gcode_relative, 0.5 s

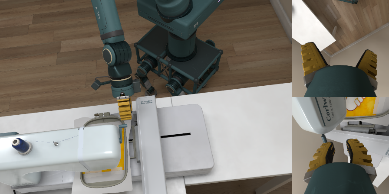R 287 -686 273, 45 -45 -77, -54 54 -64, 32. L 464 -16 436, 0 0 -100, 0 100 0, 87. Camera 619 -891 1007, -38 34 -86, 76 64 -8

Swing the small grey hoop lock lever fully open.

T1 G91 G1 X-20.5 Y19.4 Z-35.6 A0.3 B0.2 C0.0 S30.5
T2 G91 G1 X-0.1 Y0.0 Z0.0 A0.0 B0.0 C0.0 S87.0
